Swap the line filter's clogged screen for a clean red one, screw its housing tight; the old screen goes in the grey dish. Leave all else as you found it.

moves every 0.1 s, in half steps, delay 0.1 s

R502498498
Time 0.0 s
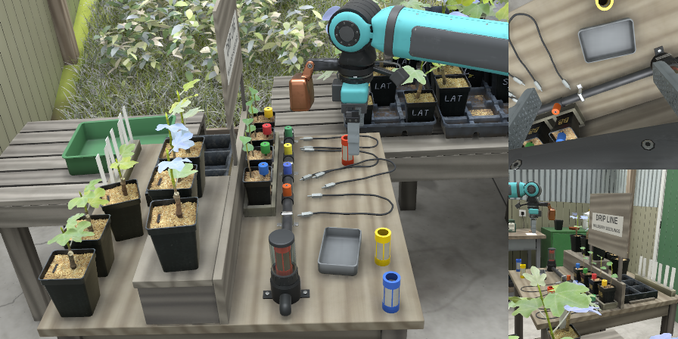C532 R537654521500600500478500402110

E491500
E467499
E433498
E398497
E373496
E362496
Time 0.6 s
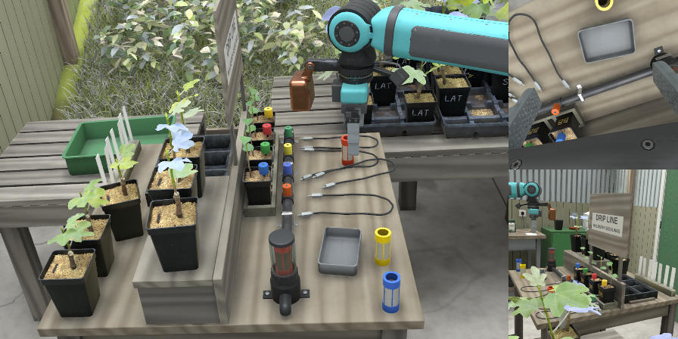C532 R537654521500600500479500402110

E369496
E392497
E428498
hold
hold
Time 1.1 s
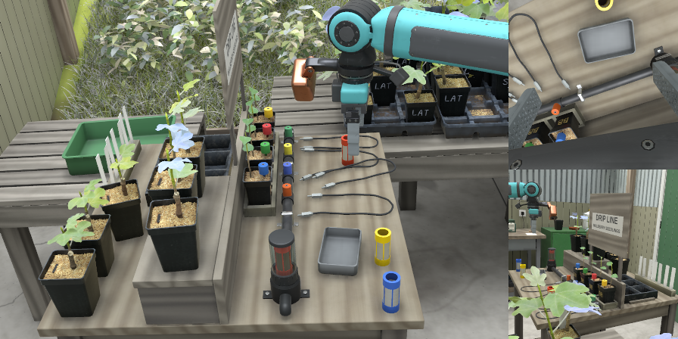C532 R537654521500600500478500402110

hold
hold
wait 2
E501500
E514508
E541524
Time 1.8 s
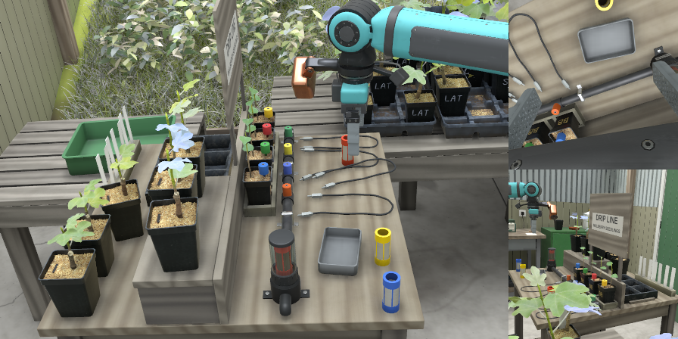C532 R537654521500600500479500402110

E576545
E606563
E621572
E615569
E590554
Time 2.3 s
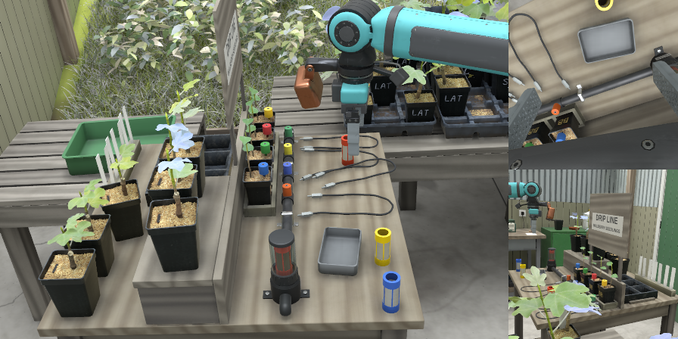C532 R537654521500600500479500402110

hold
hold
hold
hold
hold
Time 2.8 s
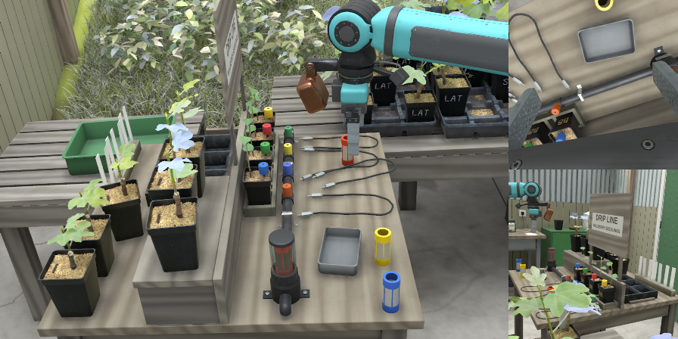C532 R537654521500600500479500402110

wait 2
R497500495500510500461
R492502490500522500500
R479508480500546500500
R468514471500568500500
R459518463500586500500
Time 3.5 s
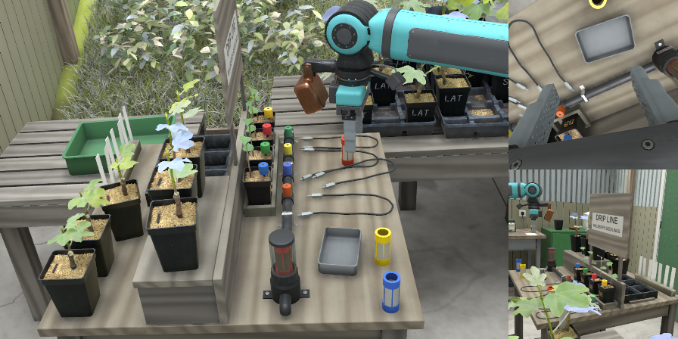C532 R535655519500600500466500406071

R451520458500598500500
R449520455500604500500
R449520456500608500500
R449520455500608500500
R447518454500610500500
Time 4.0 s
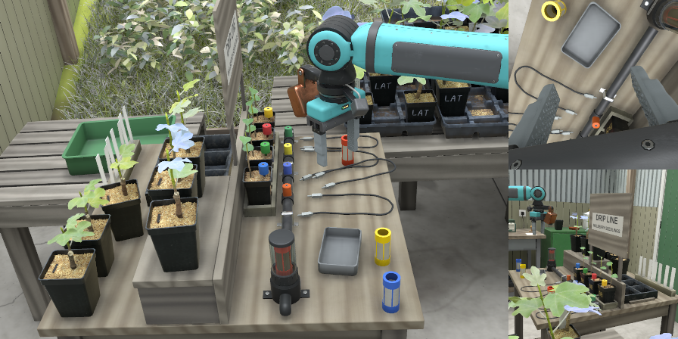C532 R524660511501600500412500452071

R448518454500610500500
R446518455499610502500
R448518455500608502500
R446518455500608502500
R448518454500608500500
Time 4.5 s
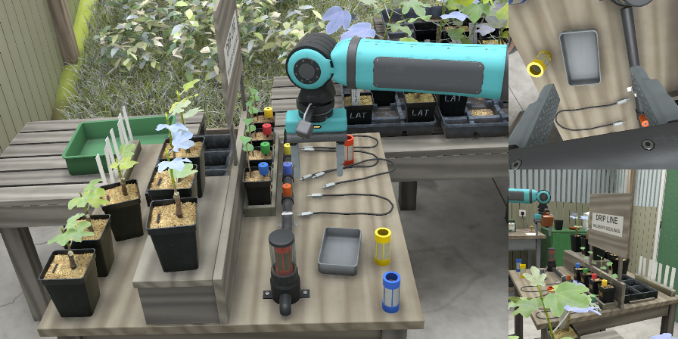C532 R515663503500600500401500515071

R446522455500608500500
R448526456500608500500
R448528456500608500500
R450532455500606500500
R450540457499604501500
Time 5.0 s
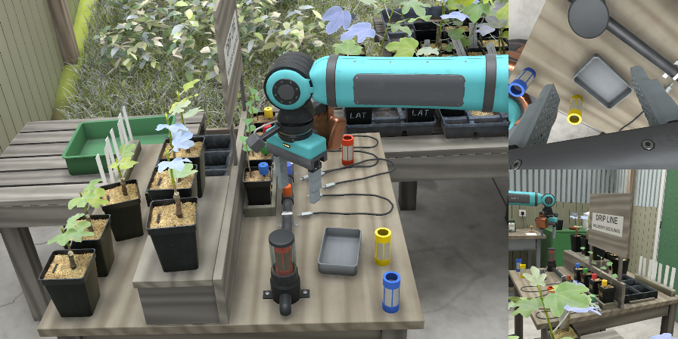C532 R504669494500600501441500581071

R454554462499596502500
R462562466499584502500
R474562478500558500500
R485554486498534500500
R495534495
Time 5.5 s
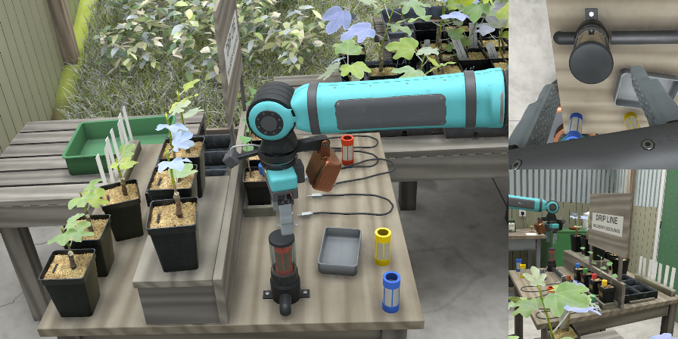C532 R497679488500600501486499599071

R500516498
hold
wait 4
R504496500
hold
hold
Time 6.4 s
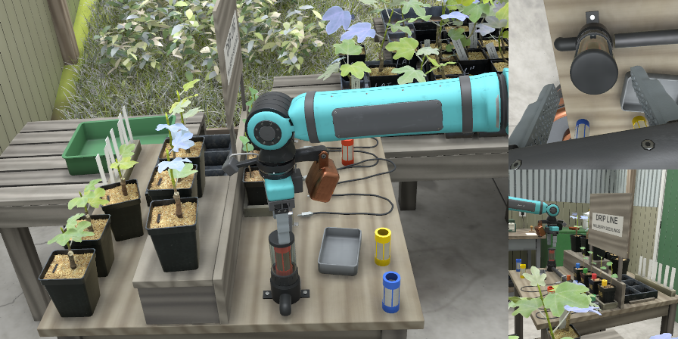C532 R496682488500600500490500600071

R502510498
R500528498
R500546500
R500556500
R502552500
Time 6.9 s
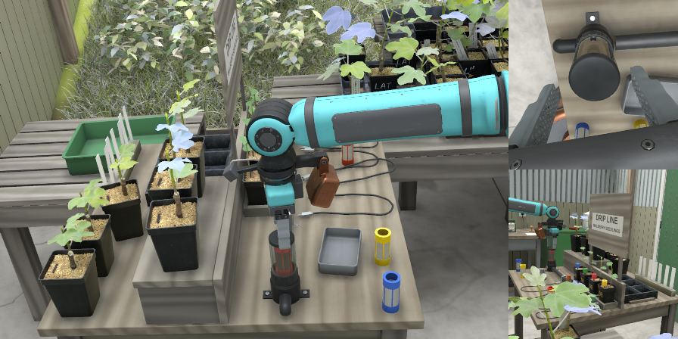C532 R496688488500600500490500600071

R502540500502500500460
R502524500502500500460
R502512500502500500460
R502506498500492500490
R502506498500478500490
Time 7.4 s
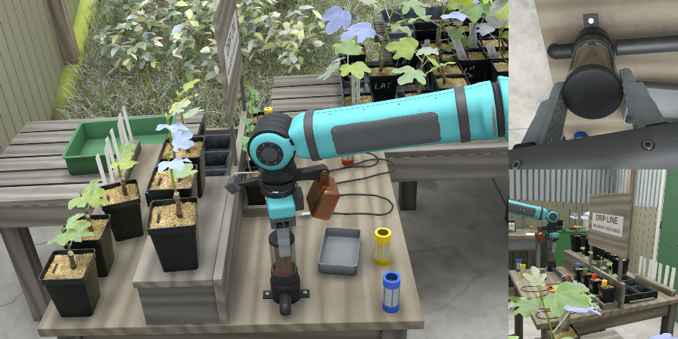C532 R496692488500600500490500600050

R502506498500456500490
R502506498500434500500
R502506498500402500500
R502506499500378500500
R503506497500360500500
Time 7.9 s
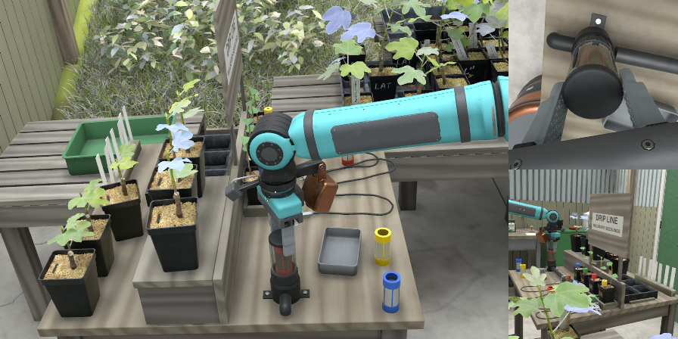C532 R496692488500600500456500590050

R502506497500352500500
R503504497500348500500
R502504496500348500500
R503504496500348500500
R503504497500348500500
